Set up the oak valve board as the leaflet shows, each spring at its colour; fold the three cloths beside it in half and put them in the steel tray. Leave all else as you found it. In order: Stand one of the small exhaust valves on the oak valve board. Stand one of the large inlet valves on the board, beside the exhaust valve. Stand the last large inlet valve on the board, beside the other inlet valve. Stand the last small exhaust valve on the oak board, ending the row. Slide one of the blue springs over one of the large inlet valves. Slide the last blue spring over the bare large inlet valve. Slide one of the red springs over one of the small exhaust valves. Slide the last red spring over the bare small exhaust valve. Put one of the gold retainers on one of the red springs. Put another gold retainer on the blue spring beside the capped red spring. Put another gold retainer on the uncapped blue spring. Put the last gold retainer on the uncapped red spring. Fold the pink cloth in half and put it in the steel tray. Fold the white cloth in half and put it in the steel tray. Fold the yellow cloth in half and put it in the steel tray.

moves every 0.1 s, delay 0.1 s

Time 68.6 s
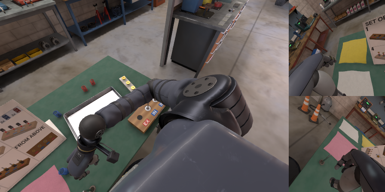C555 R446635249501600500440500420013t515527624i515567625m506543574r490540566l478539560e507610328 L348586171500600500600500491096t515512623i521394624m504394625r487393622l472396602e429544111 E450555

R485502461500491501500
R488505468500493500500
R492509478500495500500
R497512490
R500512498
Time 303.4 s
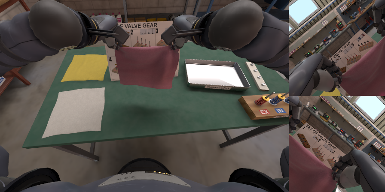C555 R524560339492591540481460590000t517543622i522557626m504552624r488550622l472552609e609554295 L475561340509592539481540410000t516458623i522444626m504447624r488451622l473449610e389553295 E500555

hold
hold
hold
hold
hold
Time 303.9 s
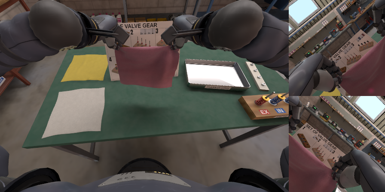C555 R524560339492591540481459590000t517543622i522557626m504552624r488550622l472552609e609554295 L475561340509592539481540410000t516458623i522444626m504447624r488451622l473449610e389553295 E500555

hold
hold
hold
hold
hold
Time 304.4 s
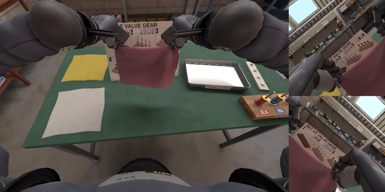C555 R524560339492591540481459590000t517543622i522557626m504552624r488550622l472552609e609554295 L475561340509592539481540410000t516458623i522444626m504447624r488451622l473449610e389553295 E500555

B501500498
B505500488
B512500472
R502501502 L502501502500500500500 B519499456
R504502503 B525499443
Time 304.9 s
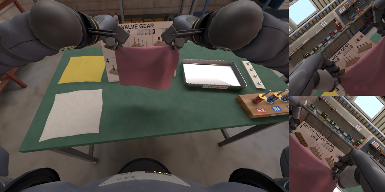C555 R524560340492591540481459589000t517543622i522557626m504552624r488550622l472552609e610554296 L475561340509591540481541411000t516458623i522444626m504447624r488451622l473449610e390553296 E500555

B528498436
B529498434
L501499499 B528498437
B525499445
B519499456
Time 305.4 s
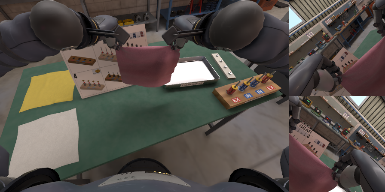C555 R524561339492591540481460590000t517543622i522557626m504552624r488550622l472552609e611554294 L476561340509592539481540411000t516458623i522444626m504447624r488451622l473449610e391553298 E500555

B512499471
L498499497 B505500488
R497498497 L497499496
hold
hold
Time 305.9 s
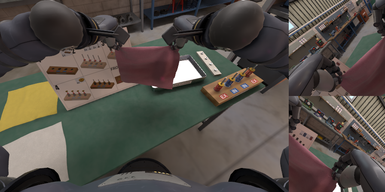C555 R524560339492591540481459589000t517543622i522557626m504552624r488550622l472552609e609554295 L475561340509591540481540411000t516458623i522444626m504447624r488451622l473449610e389553296 E500555

hold
hold
hold
L499499499
hold
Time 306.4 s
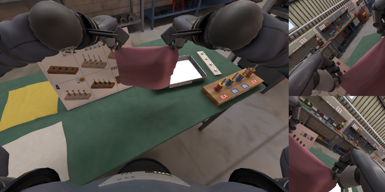C555 R524560339492591540481459590000t517543622i522557626m504552624r488550622l472552609e609554295 L475561340509591539481540411000t516458623i522444626m504447624r488451622l473449610e389553295 E500555

hold
hold
hold
hold
hold
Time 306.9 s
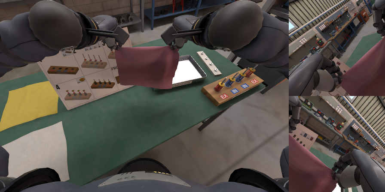C555 R524560339492591540481459590000t517543622i522557626m504552624r488550622l472552609e609554295 L475561340509591539481540411000t516458623i522444626m504447624r488451622l473449610e389553295 E500555

hold
hold
hold
hold
hold
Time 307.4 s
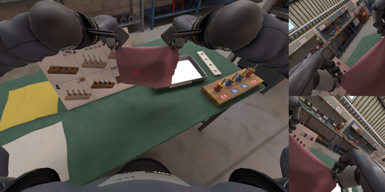C555 R524560339492591540481459590000t517543622i522557626m504552624r488550622l472552609e609554295 L475561340509591539481540411000t516458623i522444626m504447624r488451622l473449610e389553295 E500555

hold
hold
hold
hold
hold
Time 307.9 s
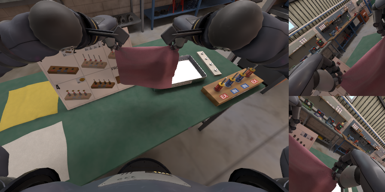C555 R524560339492591540481459590000t517543622i522557626m504552624r488550622l472552609e609554295 L475561340509591539481540411000t516458623i522444626m504447624r488451622l473449610e389553295 E500555

hold
hold
hold
hold
hold
hold
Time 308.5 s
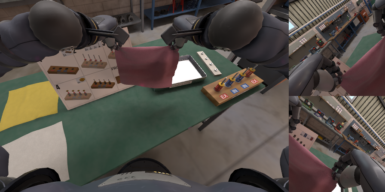C555 R524560339492591540481459590000t517543622i522557626m504552624r488550622l472552609e609554295 L475561340509591539481540411000t516458623i522444626m504447624r488451622l473449610e389553295 E500555

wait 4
R501500500 L501500500
R504500502500499500500 L504500501
R508500505 L509500503500499500500
R514500509500498500500 L515500505500497500500
R519500512500497500500 L519500507500497500500
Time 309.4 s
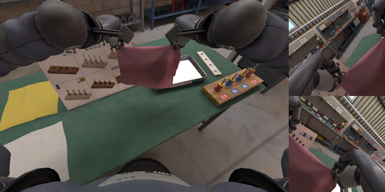C555 R529561342491591539479460589000t517543622i522557626m504552624r488550622l472552609e613555292 L480561341508592539483540410000t516458623i522444626m504447624r488451622l473449610e394553299 E500555

R522501514501497500500 L522501508500497500500
R523501515501496501500 L524501508501496500500
R523500516500496501500 L524501509501496500500
R524500515500496500500 L524500509501496500500
R523500515501496500500 L524500509500496500500
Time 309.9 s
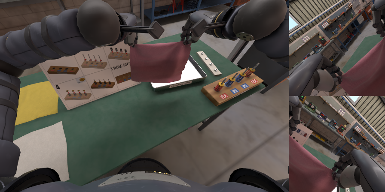C555 R540561350488591539473459587000t517543622i522557626m504552624r488550622l472552609e622558281 L491561346505591541489541409000t516458623i522444626m504447624r488451622l473449610e408551307 E500555

R523501515501496500500 L524500509500496500500e528493511
R523501515500497500500 L525500509501496500500
R524500515500497501500 L524500508501496500500
R524500516501496501500 L524500508501497500500
R523501516501496500500 L524501509500497500500
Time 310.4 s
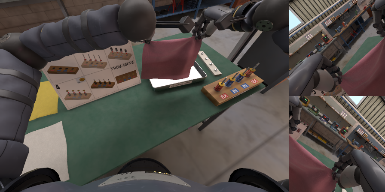C555 R552561358485591539468458585000t517543622i522557626m504552624r488550622l472552609e627559273 L505561351502591541495541409000t516458623i522444626m504447624r488451622l473449610e424549313 E500555

R523501515500496500500e505497491 L524501509500496500500
R523501515500496500500 L524500509501496500500
R523500515501497500500 L524500509501496500500
R523500515501497500500 L524501509501496500500
R522501516500496500500 L523501509501497500500
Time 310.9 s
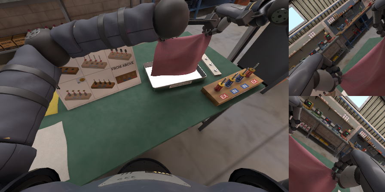C555 R565562367482591538462458582000t517543622i522557626m504552624r488550622l472552609e629559270 L518562356499591542502542409000t516458623i522444626m504447624r488451622l473449610e440548315 E500555

R520501517500496500500 L521500511500497500500e524494499
R513501519e496500508 L515500515500497500500
R506500522501499500500 L507500518
R499500524 L498500522502500499500
R493501525501500501500 L493501525
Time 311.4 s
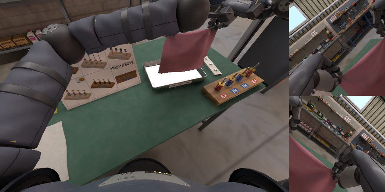C555 R571562378480590538458457580000t517543622i522557626m504552624r488550622l472552609e625559276 L524562365497590543506543410000t516458623i522444626m504447624r488451622l473449610e448546315 E500555

R491500527 L491501527501500500500
R492500527502500500500 L492501527501500500500
R493501526 L493501526502500500500
R493501526 L492500526
R492500526501500501500 L491500526e497498500
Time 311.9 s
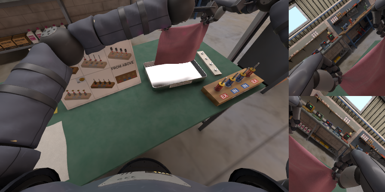C555 R567562393479590539458456579000t517543622i522557626m504552624r488550622l472552609e616559288 L520562380497590544505544411000t516458623i522444626m504447624r488451622l473449610e446547315 E500555

R492500526 L491500527501500500500
R492501526502501500500 L492501526502500500500
R492501526 L493502526
R493502526501500500500 L493501525
R493503525501500501500 L493503524502500500500
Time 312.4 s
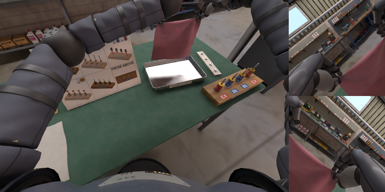C555 R563564408479589541459454579000t517543622i522557626m504552624r488550622l472552609e605559298 L516563395497589545506546411000t516458623i522444626m504447624r488451622l473449610e447548315 E500555

R494509521 L494509521
R495514517 L496515516
R497517512 L497517512
R498517508 L497517509
R499513505 L498513505e499504500
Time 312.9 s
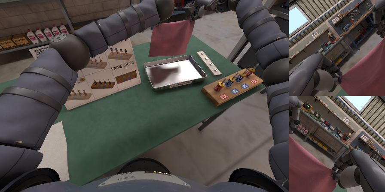C555 R560571416478588541459453578000t517543622i522557626m504552624r488550622l472552609e596561303 L514571403496588547505547412000t516458623i522444626m504447624r488451622l473449610e449552315 E500555

R499509503 L499508503
R499504501 L499503501
hold
R500499500
hold
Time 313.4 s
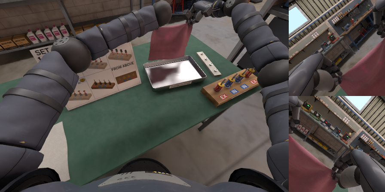C555 R560574417478588541459453578000t517543622i522557626m504552624r488550622l472552609e595562304 L513574404497588547505547412000t516458623i522444626m504447624r488451622l473449610e449553315 E500555

hold
L500500500
hold
hold
hold
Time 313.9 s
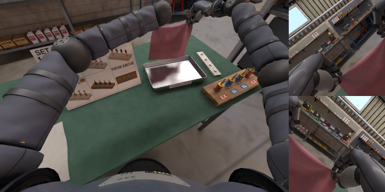C555 R560574417478588541459453578000t517543622i522557626m504552624r488550622l472552609e595562304 L513574404496588547506547412000t516458623i522444626m504447624r488451622l473449610e449553315 E500555

hold
hold
hold
hold
hold
R501500497 L500500497
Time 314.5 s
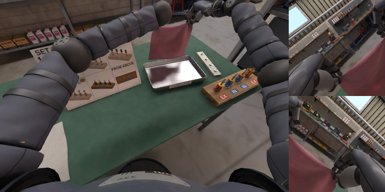C555 R560574417478588541459453578000t517543622i522557626m504552624r488550622l472552609e595562304 L513574404496588547506547412000t516458623i522444626m504447624r488451622l473449610e449553315 E500555

R501501494 L501501494499500499500
R502502491 L502502491
R503502488499500499500 L503502488
R504503485 L503503486499500500500
R504503484 L504503484
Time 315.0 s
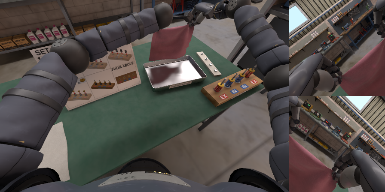C555 R561575412479589541459454579000t517543622i522557626m504552624r488550622l472552609e601564300 L515575399497589546506546411000t516458623i522444626m504447624r488451622l473449610e447554315 E500555

R504504484499499500500 L504503484498500500500
R504504484 L504504484
R504504485498500499500 L504505485e496500500
R504506486e514499489 L504506486498500500500
R503507486498500499500 L503507486
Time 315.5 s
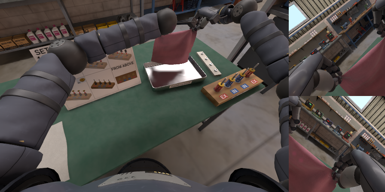C555 R564577404480590539458456580000t517543622i522557626m504552624r488550622l472552609e609565294 L517577391497590544506544410000t516458623i522444626m504447624r488451622l473449610e445554315 E500555

R504508486 L504508486498500500500
R503510487498500499500 L503510487498500500500
R503510488 L504510488498500500500
R503510488498499499500 L503511488497500500500
R504511488 L504511488
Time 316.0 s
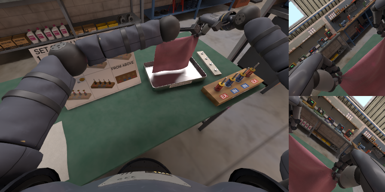C555 R566582396482591536457459581000t517543622i522557626m504552624r488550622l472552609e615566288 L519582383498592540506540409000t516458623i522444626m504447624r488451622l473449610e445557315 E500555

R503511488498500499500 L503511488498500500500
R503510488498500499500 L504510487498500500500
R503510487498500499500 L503510488498500500500
R503511487498500499500 L503511488498500500500e501502500
R503511488498500499500 L503511488498500500500
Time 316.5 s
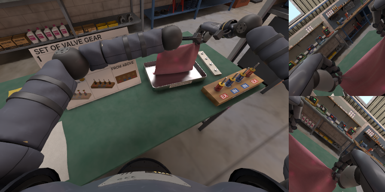C555 R567588389483593533457463582000t517543622i522557626m504552624r488550622l472552609e619568283 L521588377498593537506537407000t516458623i522444626m504447624r488451622l473449610e445560315 E500555

R503511488498500500500 L504510487498500500500
R503510488498500500500 L504511487497500500500
R503510488498500499500 L504510488
R504511488498500499500 L503510488498500499500
R503510488498500499500 L503511488498500499500
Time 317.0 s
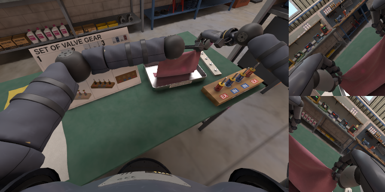C555 R570595382485594530456467584000t517543622i522557626m504552624r488550622l472552609e622569278 L523595369499594533506533406000t516458623i522444626m504447624r488451622l473449610e446564314 E500555

R503509489498500499500 L503509490498500500500
R502508490 L502508491
R502506493499499499500 L501506493499500500500
R501503496 L501504496499500500500
R500502498499500500500 L500501498
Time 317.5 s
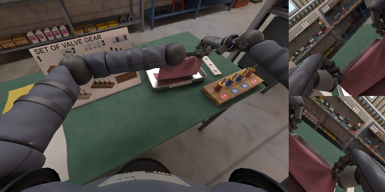C555 R571598378486595528455469584000t517543622i522557626m504552624r488550622l472552609e624569274 L524598365498595531506531405000t516458623i522444626m504447624r488451622l473449610e446566314 E500555

hold
hold
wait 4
R499497502 L499498502
R498495504501500500500 L499496503
R498493506 L498493505
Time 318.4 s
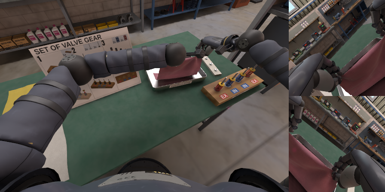C555 R570597379486595528456469584000t517543622i522557626m504552624r488550622l472552609e624569275 L524597366498595531506531405000t516458623i522444626m504447624r488451622l473449610e446566314 E500555

R497491507501499501500 L498491506501499500500
R497489509501499501500 L497490507
R497489510501499500500 L497490508501499500500
R496489510501499500500 L496489509502499500500
R496489510501499501500 L496489508e499491501
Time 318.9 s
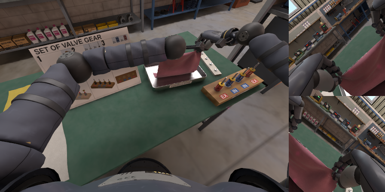C555 R569592384484594529454467583000t517543622i522557626m504552624r488550622l472552609e621568280 L523592370498594533508533406000t516458623i522444626m504447624r488451622l473449610e446563314 E500555

R496489510502499501500 L496488508501499500500e499491501
R497488510 L497488509501499501500e502491501
R497488509 L498489509502499501500
R497488510501499501500 L497488508502499500500
R496489510502499501500 L496489508501499500500
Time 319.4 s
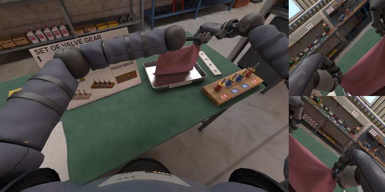C555 R567586390482594531454465581000t517543622i522557626m504552624r488550622l472552609e617567285 L521586375496594535509535407000t516458623i522444626m504447624r488451622l473449610e446559315 E500555

R496488510 L496489509501499500500
R496489510501499500500 L497489508501499500500
R496489510501499501500 L497489509502499500500
R496491511501499501500 L496491510502499500500
R495494513501499500500 L495494511501499500500
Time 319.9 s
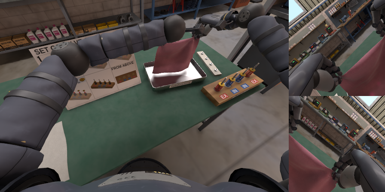C555 R565580396480593532453462580000t517543622i522557626m504552624r488550622l472552609e613566290 L519580380496593537511538408000t516458623i522444626m504447624r488451622l473449610e447556315 E500555

R495495514501499500500 L495495511501499500500
R495495514502499500500 L496495512501499500500
R495495513 L496495512501499500500
R496495513501499501500 L496495512502499500500
R495495514501499501500e488493511 L496495511502499500500
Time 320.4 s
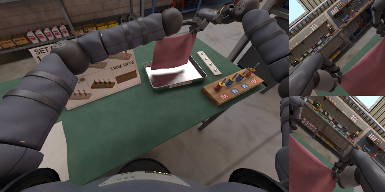C555 R562578403479592534451461578000t517543622i522557626m504552624r488550622l472552609e606565296 L516578387495592539513539409000t516458623i522444626m504447624r488451622l473449610e447555315 E500555

R495496513 L495497510501499500500
R497500506501500500500 L497500505
R499504498 L500504498500499500500
R503507492500500500500 L503508492
R504509489 L504509489499500500500e499503500
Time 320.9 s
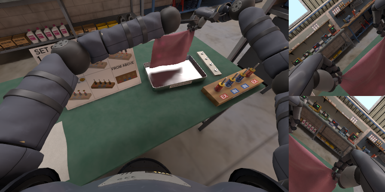C555 R561579405479592534451460577000t517543622i522557626m504552624r488550622l472552609e605564297 L516579388494592539514540409000t516458623i522444626m504447624r488451622l473449610e448556315 E500555

R503511488499500500500 L503510488e497501500
R503511489499500499500 L502511489499500500500e498503500
R502511489498500499500 L502511490
R503510489498500499500 L503510490498501500500
R503510489498500499500 L503511490
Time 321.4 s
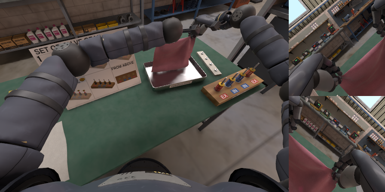C555 R563585398480593532451462578000t517543622i522557626m504552624r488550622l472552609e610567292 L518585382495593537513538408000t516458623i522444626m504447624r488451622l473449610e447558315 E500555

R503511489 L502511490498501500500
R502511489498500499500 L502510490498500500500
R503510490498501499500 L502510490498500499500
R503511490498501499500 L503511490498501499500
R503511489 L502511491498501500500
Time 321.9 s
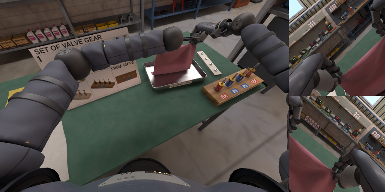C555 R564591393482594529451466580000t517543622i522557626m504552624r488550622l472552609e614569288 L519591377496594534513535407000t516458623i522444626m504447624r488451622l473449610e446561314 E500555

R502510489499500499500 L502511491498501500500
R503511489498501499500 L502511490498500500500
R503511489498501499500 L502510490498500500500
R502510490498500499500 L503510490498501500500
R503510490498500499500 L503511490498501500500
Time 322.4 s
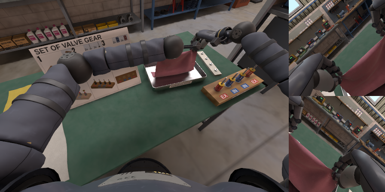C555 R566597387484595526451469582000t517543622i522557626m504552624r488550622l472552609e618570283 L521597371496595531511531406000t516458623i522444626m504447624r488451622l473449610e446565314 E500555

R503511489498501499500 L502511491498501500500
R503511489 L503510491498501500500
R503510489499500499500 L502510490498500499500
R503510489498500499500 L503511490498500499500e499504499
R503511490498501499500 L502511490498501500500e500501500
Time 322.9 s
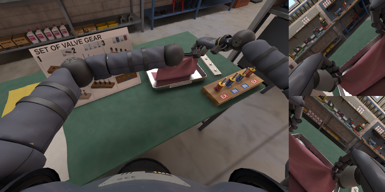C555 R568602381486596524451472583000t517543622i522557626m504552624r488550622l472552609e621571279 L522603366497596528511528405000t516458623i522444626m504447624r488451622l473449610e446568313 E500555

R502511490498501499500 L502510490498501500500e500505499
R502511490 L502510491498500500500e501508498
R502509491499500499500 L502509492498500500500e501504499
R502508492 L502508492
R502506494499500499500 L502506495499501500500
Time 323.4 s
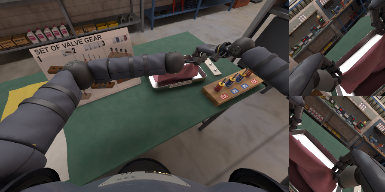C555 R569608376488597522452475584000t517543622i522557626m504552624r488550622l472552609e623572275 L523608361497597525510525404000t516458623i522444626m504447624r488451622l473449610e446571313 E500555

R501503496 L501504497
R500501498
hold
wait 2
R500502500499501500500 L500502500499500500500
R500504500 L500505500
